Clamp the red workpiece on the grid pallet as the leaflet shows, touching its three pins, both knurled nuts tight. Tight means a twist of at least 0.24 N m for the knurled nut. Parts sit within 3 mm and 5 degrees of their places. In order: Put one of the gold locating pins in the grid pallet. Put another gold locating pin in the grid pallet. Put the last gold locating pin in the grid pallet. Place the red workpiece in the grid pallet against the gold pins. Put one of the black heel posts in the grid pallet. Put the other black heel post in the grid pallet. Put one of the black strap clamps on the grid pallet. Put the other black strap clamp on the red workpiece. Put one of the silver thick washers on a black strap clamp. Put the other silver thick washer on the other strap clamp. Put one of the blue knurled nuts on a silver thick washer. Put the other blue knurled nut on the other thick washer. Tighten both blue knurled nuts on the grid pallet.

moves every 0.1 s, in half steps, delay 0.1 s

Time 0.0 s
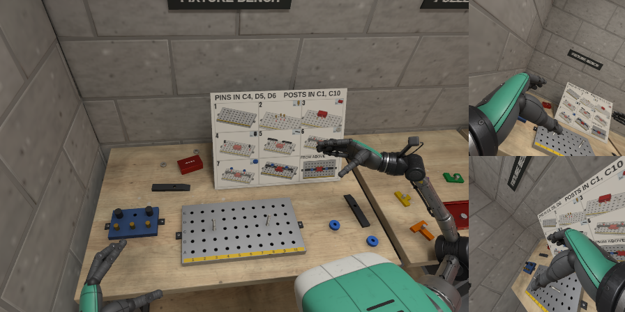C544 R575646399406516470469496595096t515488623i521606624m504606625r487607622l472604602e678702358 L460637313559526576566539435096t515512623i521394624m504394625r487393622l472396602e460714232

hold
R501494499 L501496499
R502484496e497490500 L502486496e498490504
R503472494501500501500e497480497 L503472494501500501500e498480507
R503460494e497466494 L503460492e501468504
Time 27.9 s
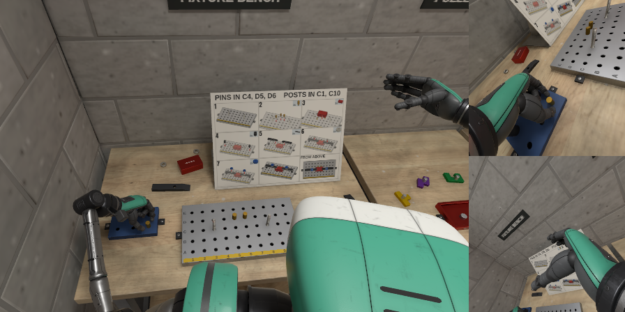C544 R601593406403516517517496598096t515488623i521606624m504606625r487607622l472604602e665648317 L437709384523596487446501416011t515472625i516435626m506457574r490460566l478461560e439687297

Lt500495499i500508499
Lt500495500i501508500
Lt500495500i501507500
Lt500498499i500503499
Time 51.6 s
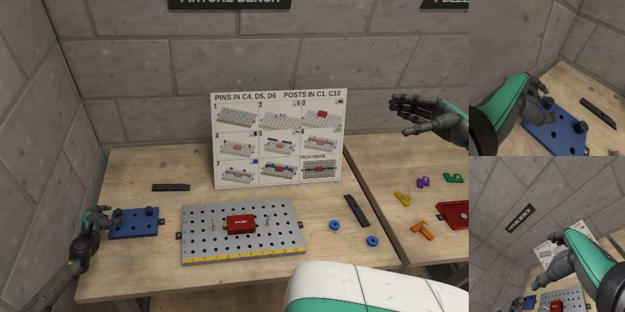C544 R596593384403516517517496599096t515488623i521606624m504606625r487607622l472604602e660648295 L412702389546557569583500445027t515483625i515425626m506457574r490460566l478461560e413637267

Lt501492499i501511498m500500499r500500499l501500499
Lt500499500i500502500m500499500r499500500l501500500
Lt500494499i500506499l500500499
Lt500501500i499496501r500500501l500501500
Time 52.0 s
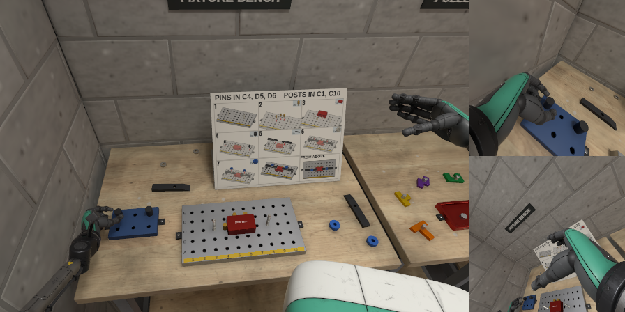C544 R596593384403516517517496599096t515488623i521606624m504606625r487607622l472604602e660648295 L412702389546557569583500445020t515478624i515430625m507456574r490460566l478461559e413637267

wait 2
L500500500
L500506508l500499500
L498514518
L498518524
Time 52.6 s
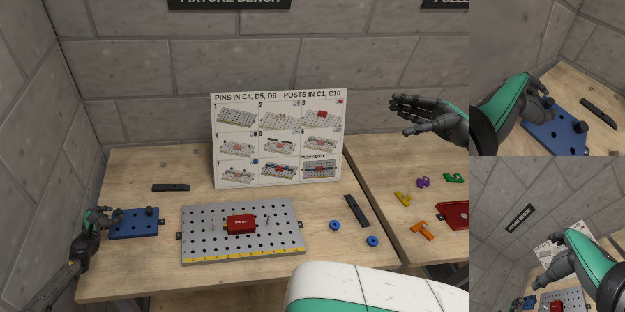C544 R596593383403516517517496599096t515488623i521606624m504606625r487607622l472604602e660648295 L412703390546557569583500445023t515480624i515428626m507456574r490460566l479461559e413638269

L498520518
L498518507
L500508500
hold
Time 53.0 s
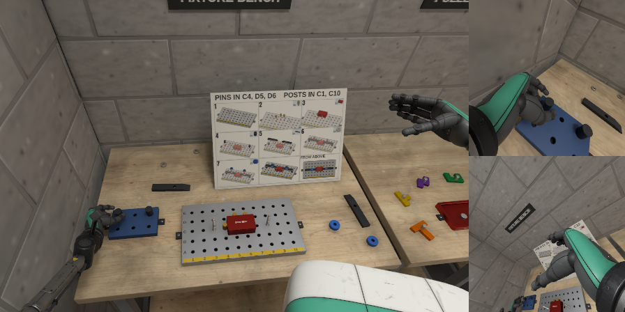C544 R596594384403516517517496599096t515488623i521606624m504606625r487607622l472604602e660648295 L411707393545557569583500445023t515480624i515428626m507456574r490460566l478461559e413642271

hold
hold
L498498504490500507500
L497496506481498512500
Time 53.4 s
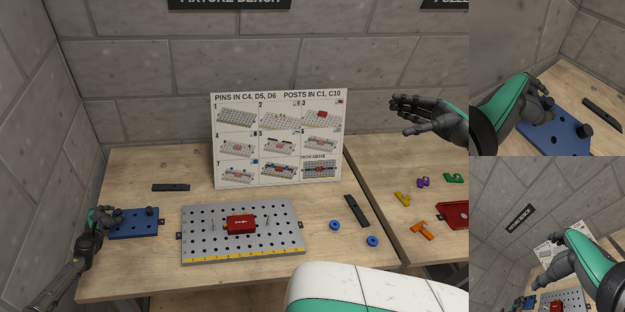C544 R596593384403516517517496599096t515488623i521606624m504606625r487607622l472604602e660648295 L411707393545557569584500445023t515480624i515428626m507456574r490460566l478461559e413641272

L503500506476500515500
L503500506473500518500
L504502504476500515500
L501502501486500508500
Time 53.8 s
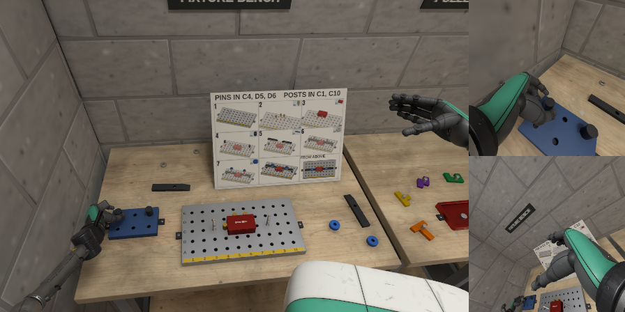C544 R596593384403516517517496599096t515488623i521606624m504606625r487607622l472604602e660648295 L411708394537573557584499446023t515480624i515428626m507456574r490460566l478461559e413638275

hold
L500498500
hold
L501500499t500495500i500506500
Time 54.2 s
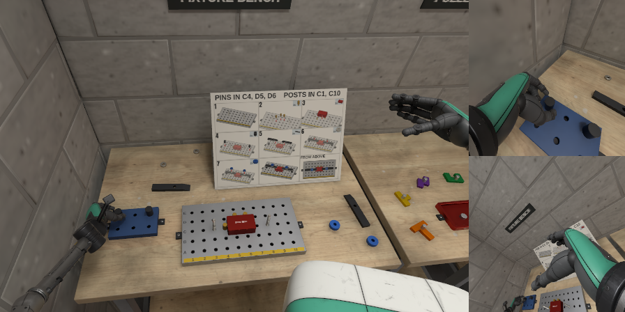C544 R596593384403516517517496599096t515488623i521606624m504606625r487607622l472604602e660648295 L411708393536576554584499445023t515480624i515428626m507456574r490460566l478461559e413638276

hold
L502500496i500506499
Lt500496500i500506499
Li500505500
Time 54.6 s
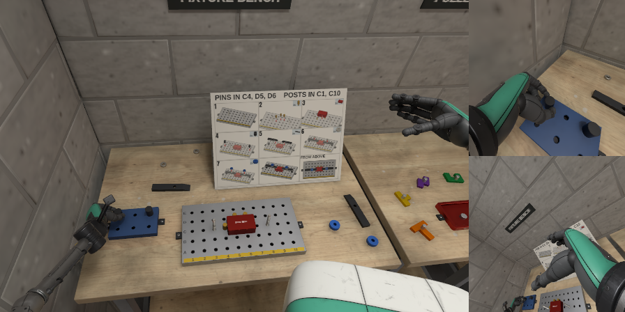C544 R596593384403516517517496599096t515488623i521606624m504606625r487607622l472604602e660648295 L412708393536576554584499445014t515475624i515434625m507456574r490460566l478461559e413638275

L500500500t500497500
Lt500496500i500499500
Lt500499500i500498500
Lt500496499i501506498r500500499
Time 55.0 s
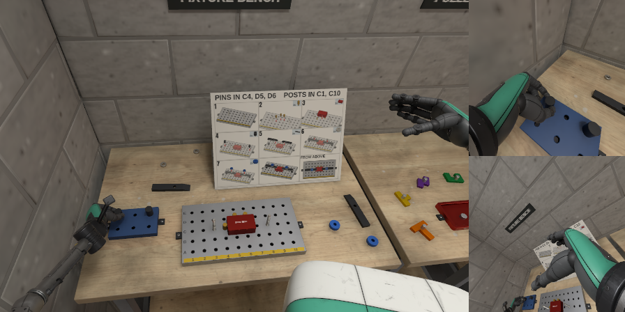C544 R596593384403516517517496599096t515488623i521606624m504606625r487607622l472604602e660648295 L412708393536576554584499445011t516472624i515435625m507456574r490460566l478461559e413638275

L500496500t500491498i501513497m500500497r500500497l500500498
L500488500t501487496i503516495l501500497
L500472500t501487496i502514496m500500497r500500497
L511464497t501485496m500500497r500500497l501499497
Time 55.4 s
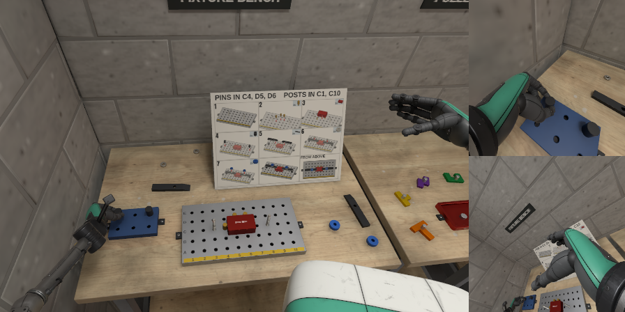C544 R596594384403516517517496599096t515488623i521606624m504606625r487607622l472604602e660648295 L412706393536576554584499445009t515472624i516438625m507456571r490460564l479461557e413638274

L534464492m500500497r500500497
L567470486m500500497r500500497l500500498
L601482478t502486496i502514496m500500497r500500497l500500498
L626490473
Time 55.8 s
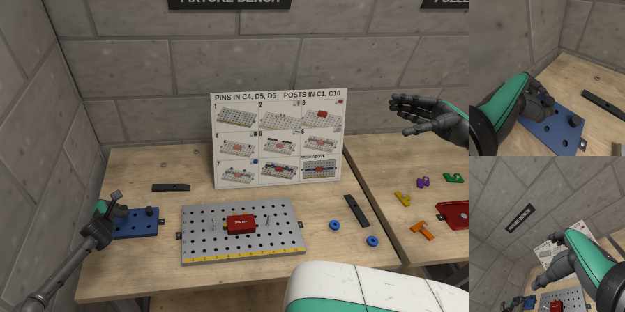C544 R596593384403516517516496599096t515488623i521606624m504606625r487607622l472604602e660648295 L424700390536576554584499446009t515471624i515438625m507456568r490460560l479460554e413638270

L635494470t502487496m500500497r500499497l500499498
L638494471
L638494471499502499500m500500497l500499498
L634496469
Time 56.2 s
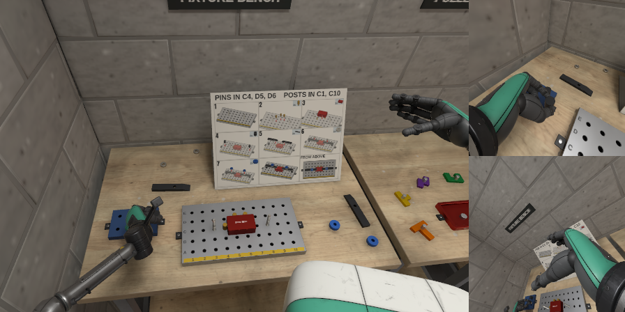C544 R596593384403516517517496599096t515488623i521606624m504606625r487607622l472604602e660648295 L453698384536576554584499446009t515471624i515438626m507456565r490459557l478459552e413638275

L627496470m500499498r499499499l500499499
L602502477
L563514484
L527522491r500498499
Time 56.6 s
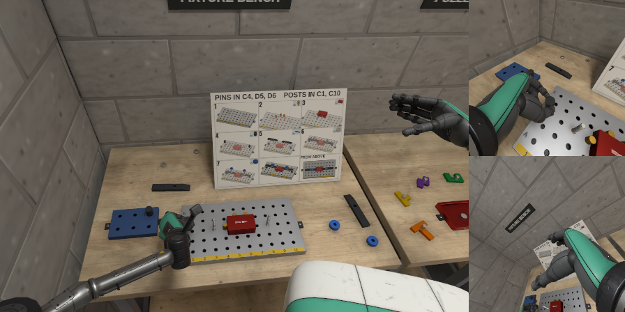C544 R596594384403516517517496599096t515488623i521606624m504606625r487607622l472604602e660648295 L474699379536576554584499445010t515471624i515438626m507455563r490459557l478458551e415638287

hold
hold
hold
hold
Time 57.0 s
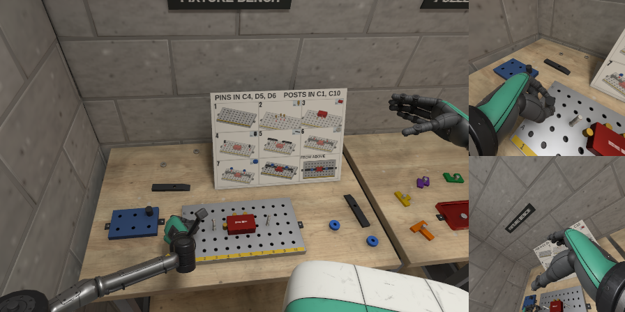C544 R596593384403516517517496599096t515488623i521606624m504606625r487607622l472604602e660648295 L475701378536576553584499445010t515471624i515438626m507455563r490457556l478458551e416638288

L500500500
hold
Le499510493
hold
Le500512494
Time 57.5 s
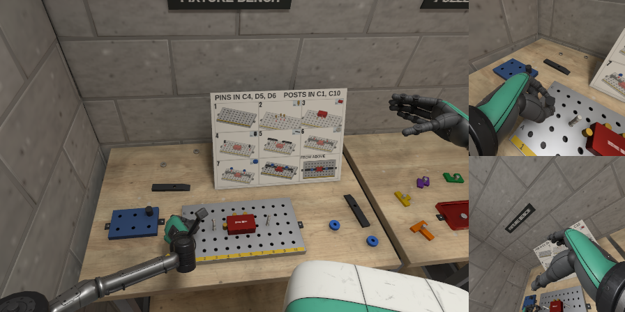C544 R596593384403516517517496599096t515488623i521606624m504606625r487607622l472604602e660648295 L475702378536577553584498445010t515471624i515438626m507455563r490457556l478458551e416639287

Le499512493
Le500518492
hold
Le500512494
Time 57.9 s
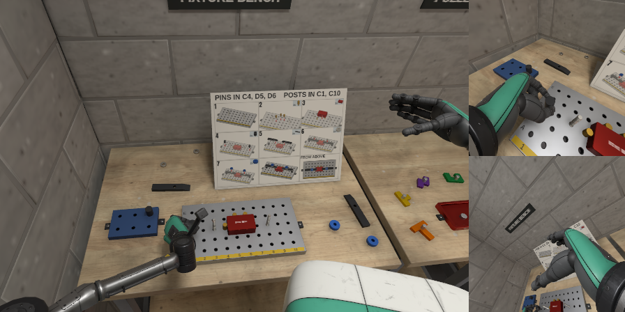C544 R596593384403516517517496599096t515488623i521606624m504606625r487607622l472604602e660648295 L475702378536577553584498445010t515471624i515438626m507455563r490457556l478458551e416642286

hold
Le500518492
hold
Le500516492
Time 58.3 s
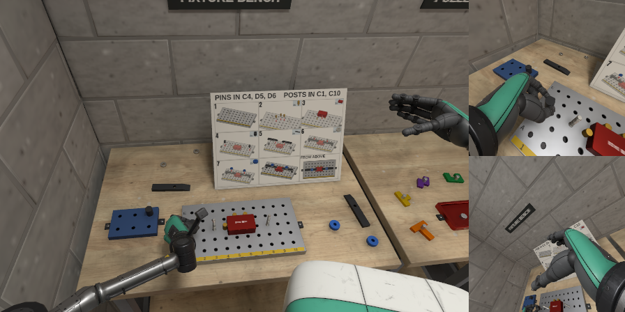C544 R596594384403516517517496599096t515488623i521606624m504606625r487607622l472604602e660648295 L475702378536577553584498445010t515471624i515438626m507455563r490457556l478458551e416645285

L500494503
L500500500501500501500e502520493
Le502524490
Le502526487
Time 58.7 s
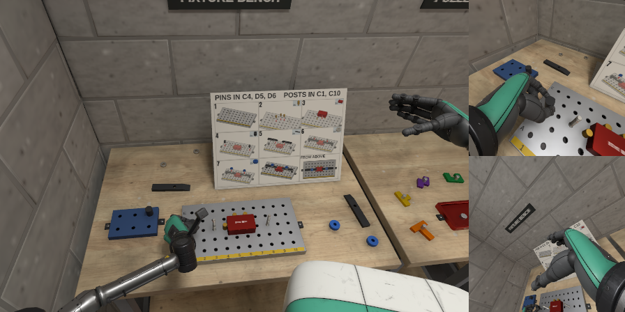C544 R596594384403516517517496599096t515488623i521606624m504606625r487607622l472604602e660648295 L475701378536576554584499445010t515471624i515438626m507455563r490457556l478458551e416649283

Le505528487
L501498499e506532486
Le507538485
L503498500e510546482
